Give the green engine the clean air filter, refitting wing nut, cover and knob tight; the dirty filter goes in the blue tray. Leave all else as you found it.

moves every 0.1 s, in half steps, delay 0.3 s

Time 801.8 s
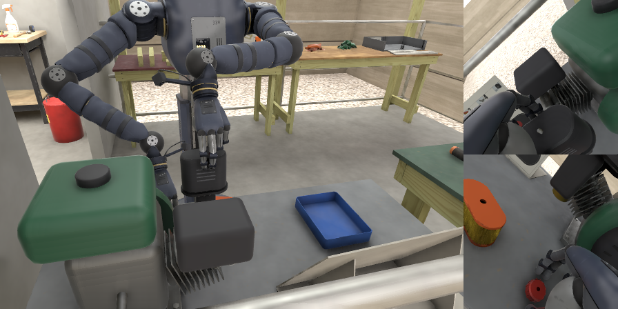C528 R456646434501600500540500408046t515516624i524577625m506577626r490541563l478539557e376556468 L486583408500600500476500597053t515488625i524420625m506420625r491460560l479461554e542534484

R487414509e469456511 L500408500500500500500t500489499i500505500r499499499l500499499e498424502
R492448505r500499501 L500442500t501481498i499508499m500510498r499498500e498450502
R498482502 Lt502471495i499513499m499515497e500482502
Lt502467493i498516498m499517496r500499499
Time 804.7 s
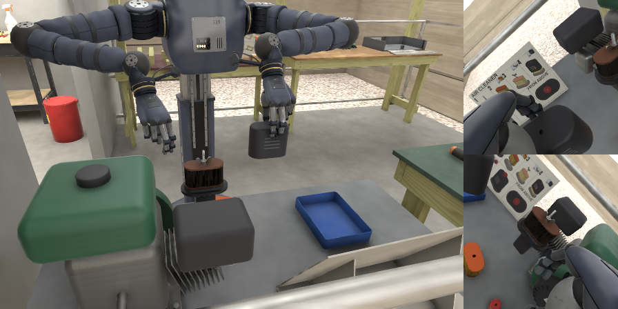C528 R457586434501600500557500418046t515516624i524577625m506577626r490540566l479539560e363530470 L529587441500600500476500597053t515489624i524421626m506421625r490457556l478458551e591532510

R572468427500482500500 L502604502e486552503
R576488429500482500500 L502604500e482550502
R574508437500482500500 L500600500e480552502
R569528447500484500500 L498596502e478552504
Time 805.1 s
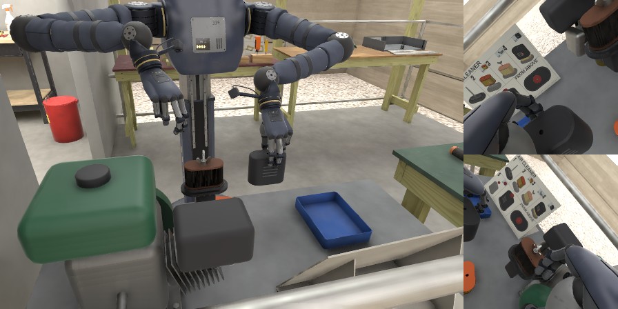C528 R469571422500600500569500428046t515516624i524577625m506577626r490540566l479539560e376526459 L529609441500600500476500597053t515489624i524421626m506421625r490457556l478458551e588544510

R551530465498490498500 L498580502e480544504
R523518486498496498500 L500552500e486528503
L500524502
R498500502 L498506502
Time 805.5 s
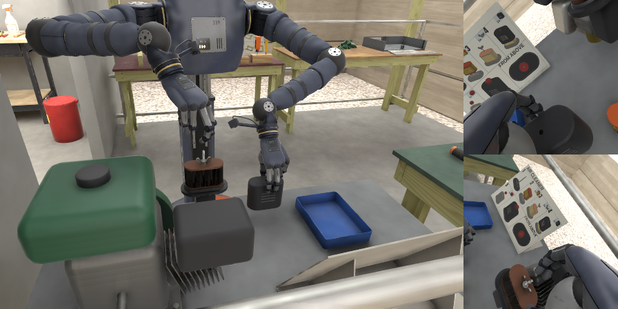C528 R485574409500600501578501437046t515516624i524577625m506577626r490540566l479539560e390528450 L529632441500600501476499597053t515489624i524421626m506421625r490457556l478458551e583555511

hold
hold
hold
hold
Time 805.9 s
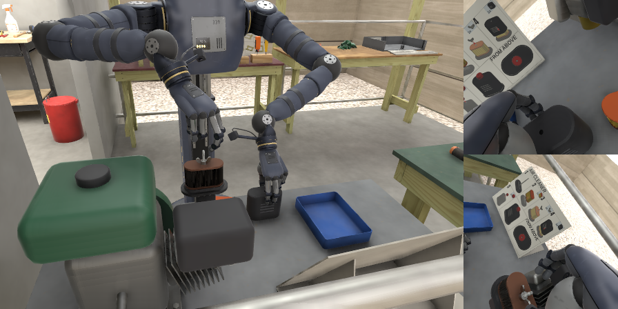C528 R486575408501600500578500438046t515516624i524577625m506577626r490540566l479539560e391529450 L529637441500600500476500597053t515489624i524421626m506421625r490457556l478458551e582557511

L500498500
hold
L502500498
hold
